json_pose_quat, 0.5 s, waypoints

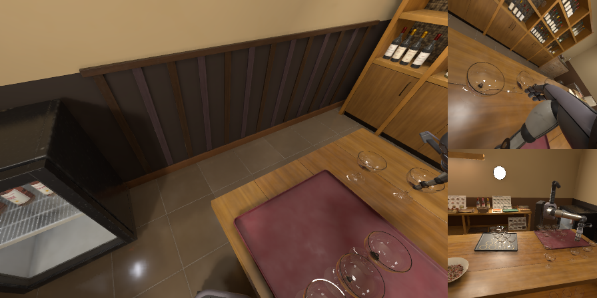R 444 -552 1073, 0 0 -100, -15 -99 0, 81, tips 13 -19 99, 18 97 99, 3 98 100, -11 98 97. Base. Camera 132 8 1498, 68 9 -72, 13 -99 0
{"arm": {"position": [0.444, -0.552, 1.073], "rotation": [0.001, 0.997, -0.077, -0.002], "gripper": 0.081, "thumb": [0.013, -0.019, 0.099], "index": [0.018, 0.097, 0.099], "middle": [0.003, 0.098, 0.100], "ring": [-0.011, 0.098, 0.097]}, "base": [0.000, 0.000, 0.000]}

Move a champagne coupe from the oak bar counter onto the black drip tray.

{"arm": {"position": [0.443, -0.552, 1.073], "rotation": [0.000, 0.997, -0.077, -0.001], "index": [0.018, 0.098, 0.099], "middle": [0.003, 0.099, 0.100], "ring": [-0.011, 0.099, 0.097]}, "base": [0.003, 0.002, 0.082]}
